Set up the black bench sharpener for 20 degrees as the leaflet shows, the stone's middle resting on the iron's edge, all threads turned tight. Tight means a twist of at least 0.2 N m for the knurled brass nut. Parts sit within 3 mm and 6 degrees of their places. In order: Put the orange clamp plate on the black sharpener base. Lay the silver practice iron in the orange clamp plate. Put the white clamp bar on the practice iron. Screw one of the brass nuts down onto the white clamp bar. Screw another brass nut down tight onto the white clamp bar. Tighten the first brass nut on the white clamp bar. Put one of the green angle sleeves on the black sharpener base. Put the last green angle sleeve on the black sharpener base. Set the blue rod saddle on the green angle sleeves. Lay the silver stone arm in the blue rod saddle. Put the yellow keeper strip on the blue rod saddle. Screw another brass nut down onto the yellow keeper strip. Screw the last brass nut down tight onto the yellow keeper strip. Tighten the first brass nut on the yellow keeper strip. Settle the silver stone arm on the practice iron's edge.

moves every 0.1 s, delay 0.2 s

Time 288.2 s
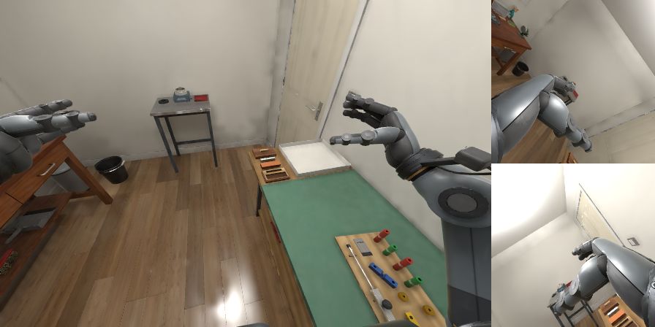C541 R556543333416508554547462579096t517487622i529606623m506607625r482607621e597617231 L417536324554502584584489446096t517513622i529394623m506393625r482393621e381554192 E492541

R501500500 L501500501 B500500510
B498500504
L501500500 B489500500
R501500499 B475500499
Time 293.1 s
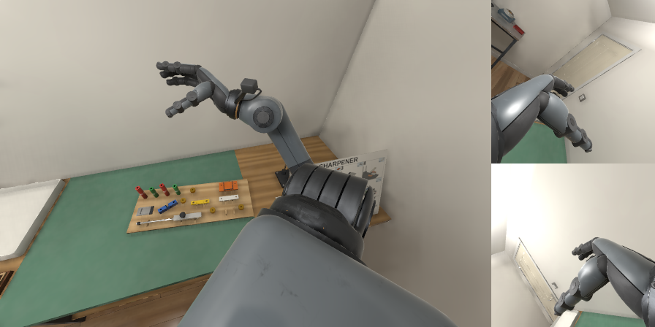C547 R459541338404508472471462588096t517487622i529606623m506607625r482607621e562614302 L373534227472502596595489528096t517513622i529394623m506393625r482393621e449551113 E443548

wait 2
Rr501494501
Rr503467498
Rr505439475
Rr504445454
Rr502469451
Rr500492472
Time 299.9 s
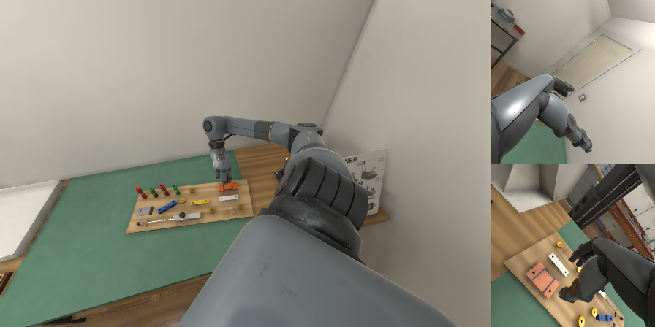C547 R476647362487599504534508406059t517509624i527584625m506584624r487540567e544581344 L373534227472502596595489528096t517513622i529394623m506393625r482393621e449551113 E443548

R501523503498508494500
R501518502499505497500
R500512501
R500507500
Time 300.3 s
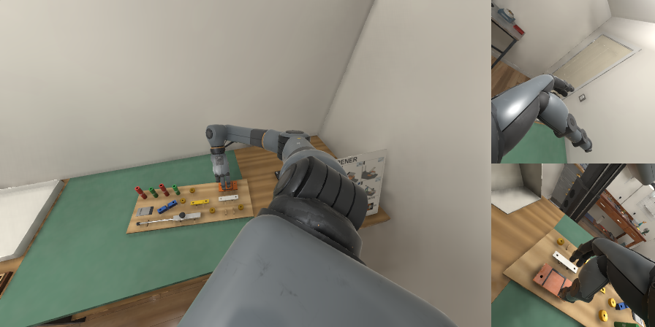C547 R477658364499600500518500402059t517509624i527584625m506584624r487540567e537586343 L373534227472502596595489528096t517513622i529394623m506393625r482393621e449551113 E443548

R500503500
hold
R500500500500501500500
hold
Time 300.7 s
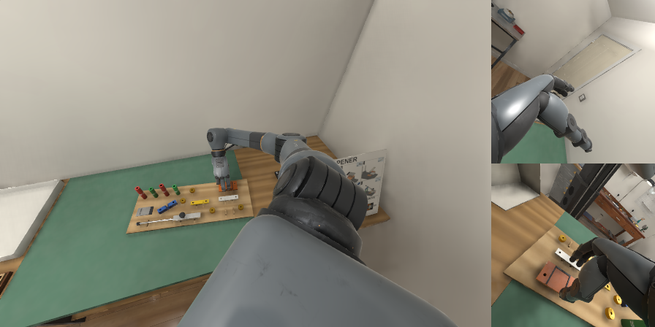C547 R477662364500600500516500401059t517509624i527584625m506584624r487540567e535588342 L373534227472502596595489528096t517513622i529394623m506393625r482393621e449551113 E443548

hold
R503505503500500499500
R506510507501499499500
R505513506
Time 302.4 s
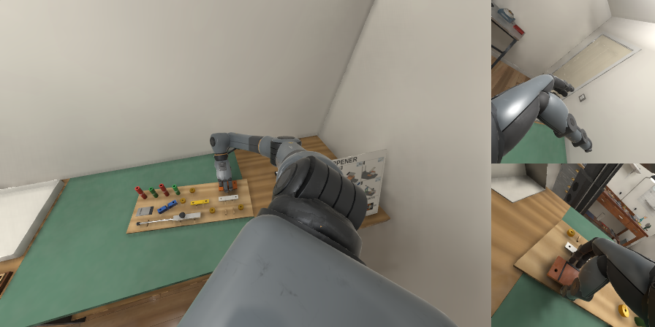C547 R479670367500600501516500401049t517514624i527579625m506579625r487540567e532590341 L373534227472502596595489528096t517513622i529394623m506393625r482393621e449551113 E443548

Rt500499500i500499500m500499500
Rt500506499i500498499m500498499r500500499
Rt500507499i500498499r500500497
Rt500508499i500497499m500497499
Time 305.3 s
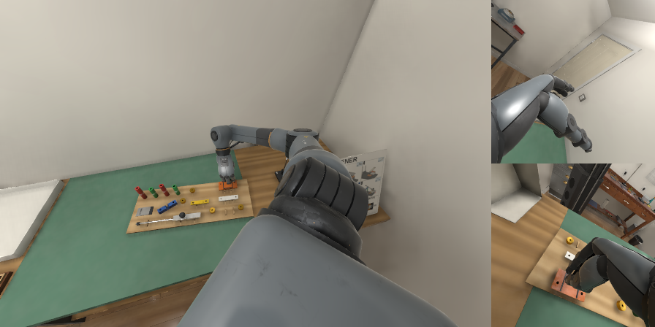C547 R484659367508599514508513401006t517534624i524556625m506557625r487540567e543584343 L373534227472502596595489528096t517513622i529394623m506393625r482393621e449551113 E443548

R500494499506486502500t500482500i502518499m500518500
R499498499506484503500t500484500i502517499m500516500
R500501499507484502500
R500501499508484502500
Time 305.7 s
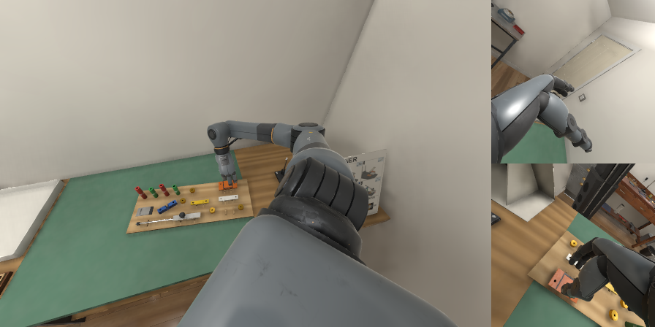C547 R484654367502598522525521405050t517514624i527580625m506581625r487540567e546580344 L373534227472502596595489528096t517513622i529394623m506393625r482393621e449551113 E443548

R500501499508484502500i500502500
R500501499508484501500t500499500
R500501499508484500500
R500500499509484500500
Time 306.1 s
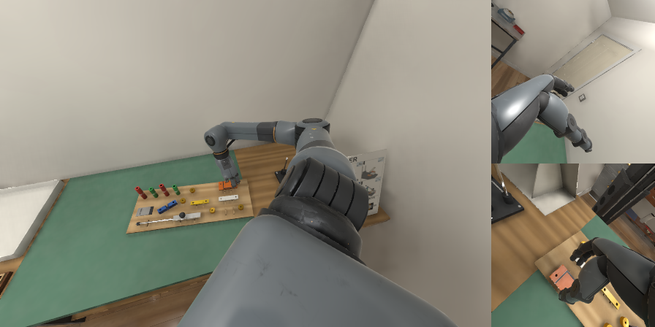C547 R484654367492594532547532418066t517506624i527588624m506588625r487540567e549576344 L373534227472502596595489528096t517513622i529394623m506393625r482393621e449551113 E443548

R500501499510485500500
R500501499510485499500
R500501499510485499500
R499501499510485498500
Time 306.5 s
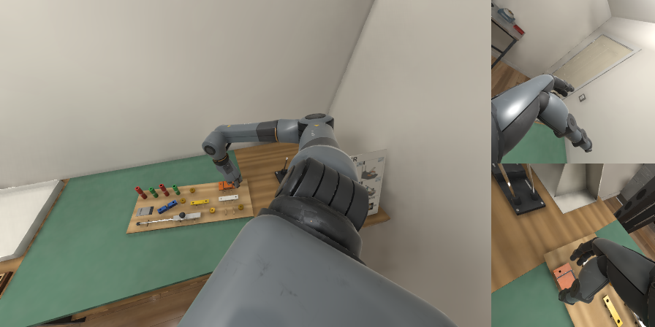C547 R483654367483589543565543437066t517506624i527588624m506588625r487540567e551573344 L373534227472502596595489528096t517513622i529394623m506393625r482393621e449551113 E443548

R499501499509485496500
R499501500509485495500
R500501500508485494500
R500500500506486493500
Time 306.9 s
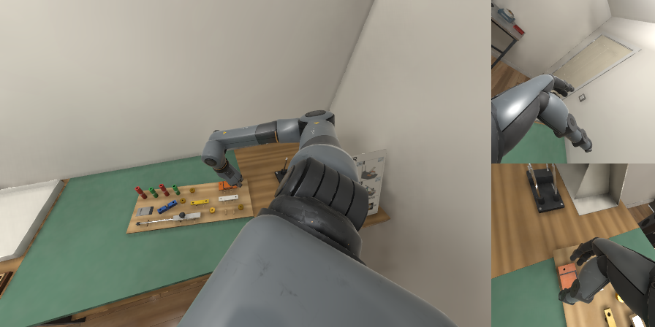C547 R483655367475583550579547461066t517506624i527588624m506588625r487540567e551571345 L373534227472502596595489528096t517513622i529394623m506393625r482393621e449551113 E443548

R499500500506486492500
R499501500505485491500
R498501500505485490500
R499501500505486490500
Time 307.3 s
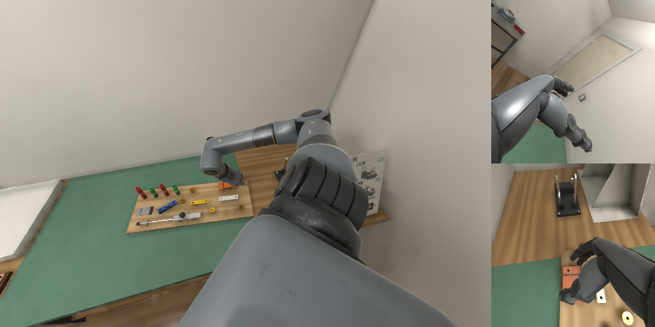C547 R482655368473580553590541485066t517506624i527588624m506588625r487540567e549571346 L373534227472502596595489528096t517513622i529394623m506393625r482393621e449551113 E443548

R499500500505486491500
R499500500505485491500
R499501500505486490500
R499501500505486490500
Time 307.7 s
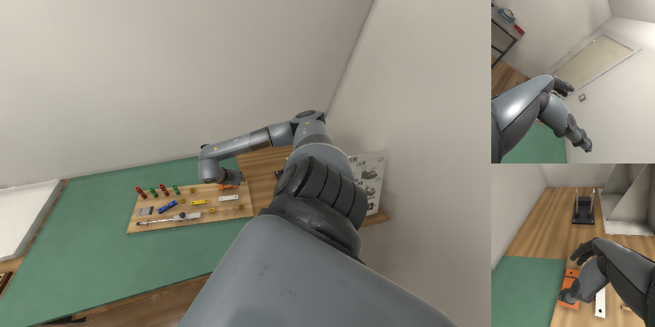C547 R482655368472580553596527509066t517506624i527588624m506588625r487540567e546572346 L373534227472502596595489528096t517513622i529394623m506393625r482393621e449551113 E443548

R498500500505485491500
R499500500505485491500
R499501500505486491500
R499501500505486490500
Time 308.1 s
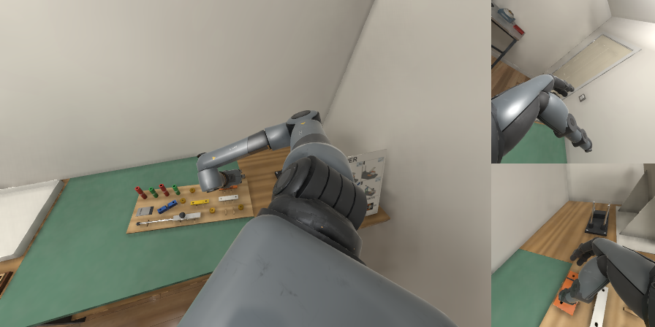C547 R481655368472580553594512532066t517506624i527588624m506588625r487540567e544572347 L373534227472502596595489528096t517513622i529394623m506393625r482393621e449551113 E443548

R499500500504486490500
R499500501504485491500
R499501501503485490500
R499501500502486490500
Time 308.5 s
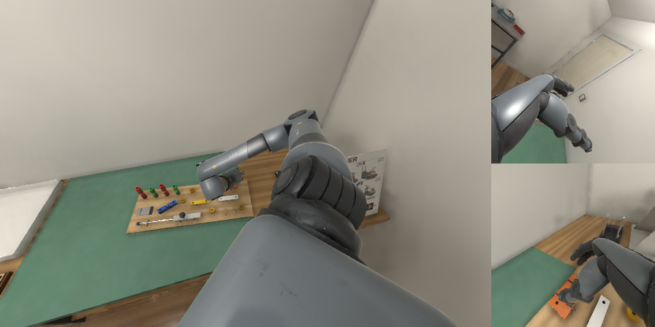C547 R481656368472581552585495553066t517506624i527588624m506588625r487540567e542572347 L373534227472502596595489528096t517513622i529394623m506393625r482393621e449551113 E443548

R499500500500486490500
R499500501498486489500
R499499502497486489500
R498499501495487489500
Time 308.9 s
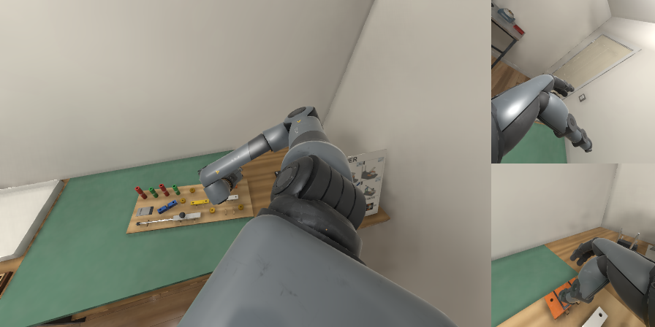C547 R480656368474584548569482570066t517506624i527588624m506588625r487540567e542570348 L373534227472502596595489528096t517513622i529394623m506393625r482393621e449551113 E443548

R498499501494487489500
R499500501494486490500
R499500501494486490500
R498500501494486491500
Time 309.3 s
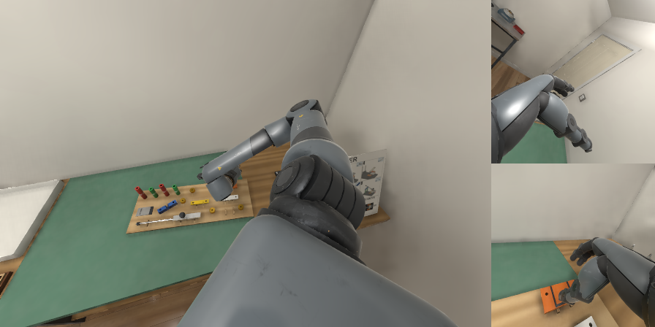C547 R480656368480591536549477584066t517506624i527588624m506588625r487540567e543566349 L373534227472502596595489528096t517513622i529394623m506393625r482393621e449551113 E443548

R498500502494486492500
R498500502493485492500
R499500501492485492500
R499499501493485493500
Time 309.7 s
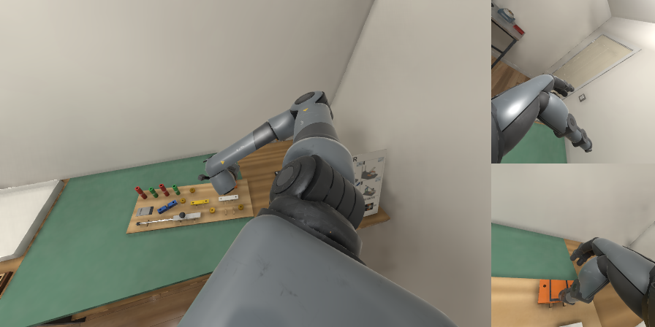C547 R479656368487596524526480594066t517506624i527588624m506588625r487540567e545560349 L373534227472502596595489528096t517513622i529394623m506393625r482393621e449551113 E443548

R498500502493485493500
R498501501492486494500
R498501502492487495500
R499504502493488496500
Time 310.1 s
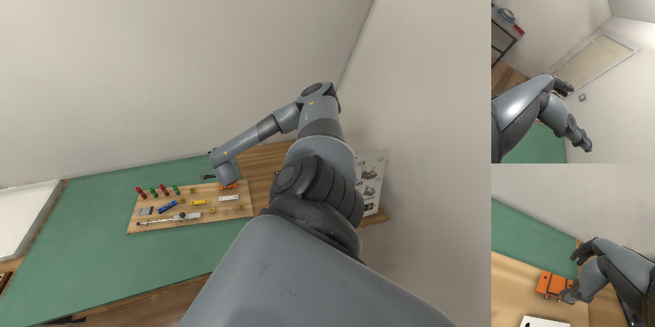C547 R478657369495599511502489599066t517506624i527588624m506588625r487540567e548554348 L373534227472502596595489528096t517513622i529394623m506393625r482393621e449551113 E443548

R499507501495491497500
R500510500497494498500
R500510500498497499500
R500507500499499500500
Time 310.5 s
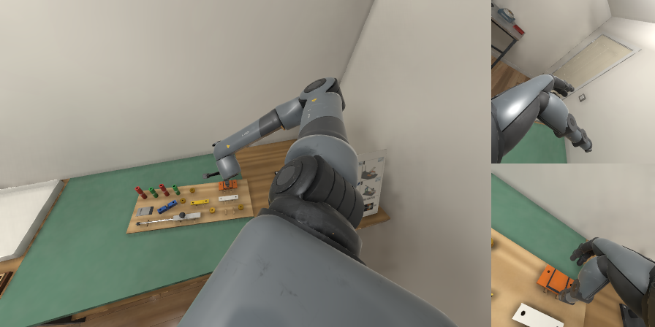C547 R478659369500600502485498599066t517506624i527588624m506588625r487540567e549552348 L373534227472502596595489528096t517513622i529394623m506393625r482393621e449551113 E443548

R500503500
R500501500500500500500
hold
hold
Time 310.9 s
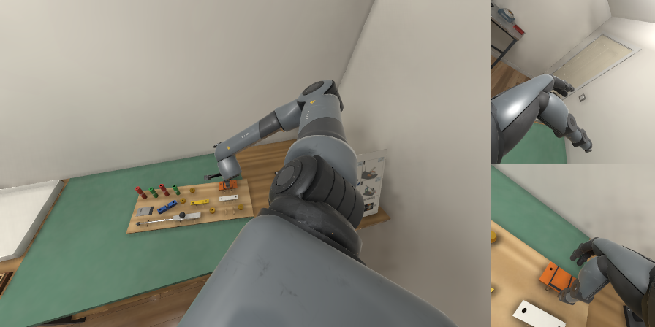C547 R478662369500600500483500599066t517506624i527588624m506588625r487540567e548553348 L373534227472502596595489528096t517513622i529394623m506393625r482393621e449551113 E443548

R499506498
R498513497500499501500
R498517497
R499516498
R500513498
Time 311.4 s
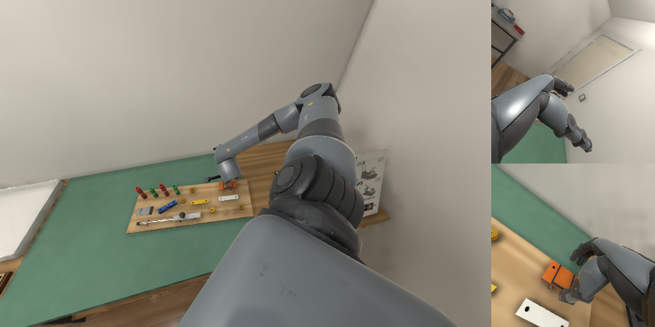C547 R478665368500600500483500598066t517506624i527588624m506588625r487540567e548555348 L373534227472502596595489528096t517513622i529394623m506393625r482393621e449551113 E443548

R501509500
R500505500
R500502500
R500501500
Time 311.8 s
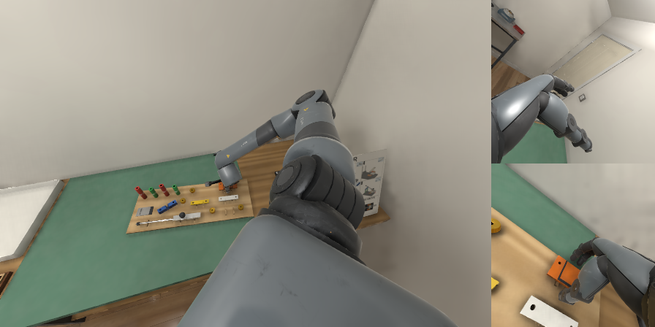C547 R477670367499600500482500598066t517506624i527588624m506588625r487540567e546560349 L373534227472502596595489528096t517513622i529394623m506393625r482393621e449551113 E443548

hold
hold
Rt500503500i500496500m500497500
Rt500505500i499494500m500495500
Rm500495500
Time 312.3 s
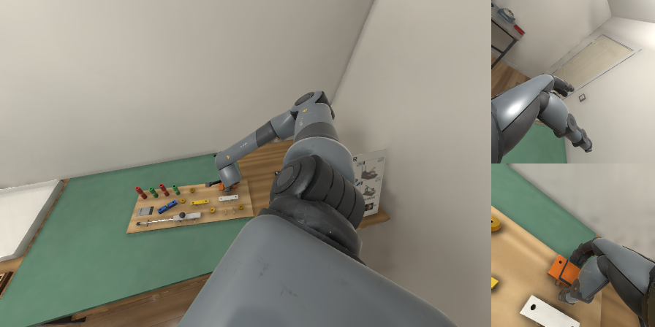C547 R477671367499600500482500598066t517506624i527588624m506588625r487540567e546560349 L373534227472502596595489528096t517513622i529394623m506393625r482393621e449551113 E443548

Rt500504500i499495500m500495500
Rt500504500i500495500m500495500
Rt500504500i500495500m500495500
Rt500504500i500495500m500495500
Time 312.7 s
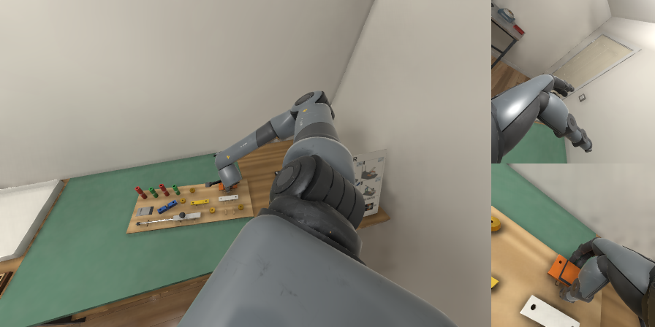C547 R477671367499600500482500598056t517510624i527582624m506583625r487540567e546560349 L373534227472502596595489528096t517513622i529394623m506393625r482393621e449551113 E443548

Rt500504500i500495500m500495500
Rt500499500i500501500m500498500
Rt500506499i500498500m500498499
Rt500512499i500496500m500496499r500500497
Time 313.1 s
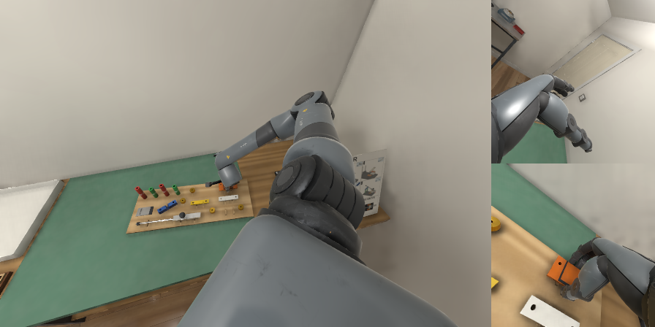C547 R477671367499600500482500598048t517513624i526577625m506577625r487540567e546560349 L373534227472502596595489528096t517513622i529394623m506393625r482393621e449551113 E443548

Rt501517498i499492499m500493498
Rr500500497
Rt501516498i499491499m500491498r500500497
Rr500500497
Rm500491498r500500497
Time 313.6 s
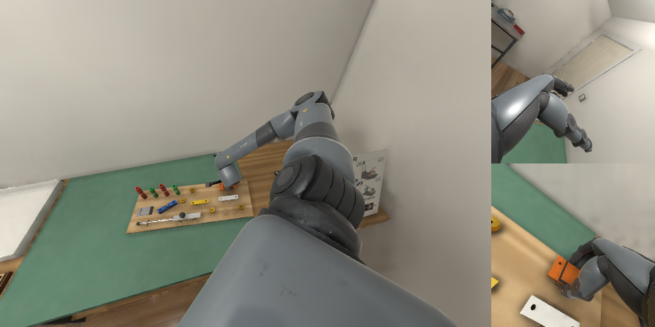C547 R477671367499600500482500598045t517515624i526577625m506577625r487540564e546560349 L373534227472502596595489528096t517513622i529394623m506393625r482393621e449551113 E443548

Rr500500497
hold
R500499500t502517497r500501498
R500496500
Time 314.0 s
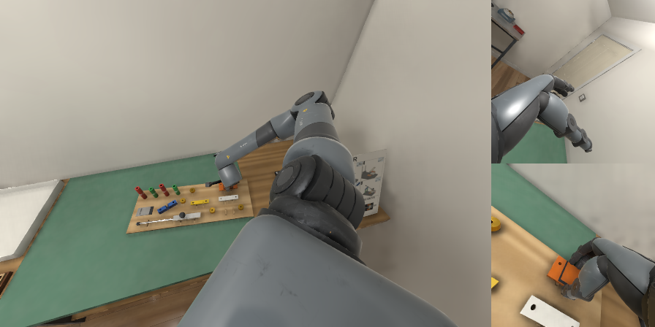C547 R477671367499600500482500598045t517515624i526576625m506576624r487540560e546560349 L373534227472502596595489528096t517513622i529394623m506393625r482393621e449551113 E443548

R502488500501501500500
R505480501502503501500r500501499
R512474501503506502500t501517497i499491498m500491498
R519472502505510503500t500508499i499493499m500494499r500501499
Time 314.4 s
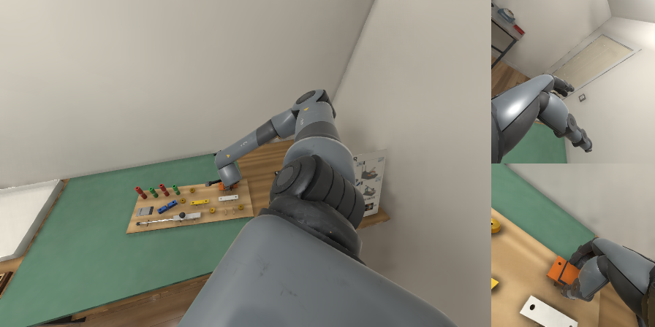C547 R478669367499600501483499599043t517516623i526576625m506576624r487541558e547558348 L373534227472502596595489528096t517513622i529394623m506393625r482393621e449551113 E443548

R523473503506513505500t498492503i500501501m500502502r500498509
R516483502504509504500t499495503i500500501m500499502
Rt499497502i500499501m500498502
Rt500504500i500496500
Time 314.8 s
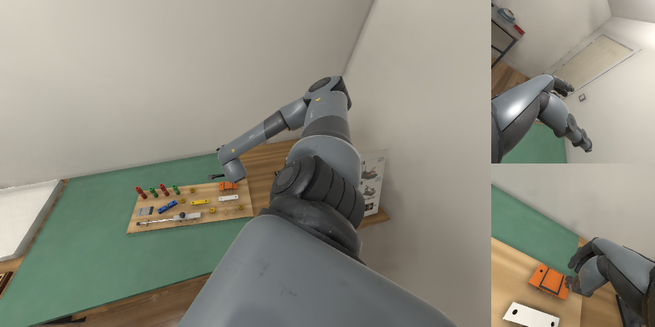C547 R485657369494600508497492600017t518532621i525565624m506566623r487541559e552549347 L373534227472502596595489528096t517513622i529394623m506393625r482393621e449551113 E443548

Rt500505500i500496500m500495500
R500500500t500505500i500496500m500495500
Ri500496500m500495500
Rt500504500i500496500m500495500
